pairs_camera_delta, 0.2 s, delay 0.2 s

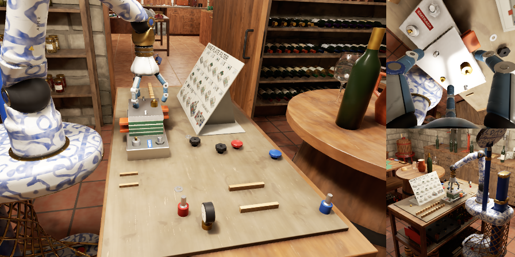R -163 -104 932, -3 90 44, 60 37 -71, 107, tips 0 -64 147, 51 30 146, -53 31 147. Base. Camera 479, 4 -89 -45

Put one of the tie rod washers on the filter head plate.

position x=+24 y=-4 z=-11 rotation rx=+1.4 ry=-33.6 rz=-15.9 grip=-32 thumb thumb_x=+0 thumb_y=+12 thumb_z=+0 index index_x=-17 index_y=-10 index_z=-5 middle middle_x=+17 middle_y=-10 middle_z=-3
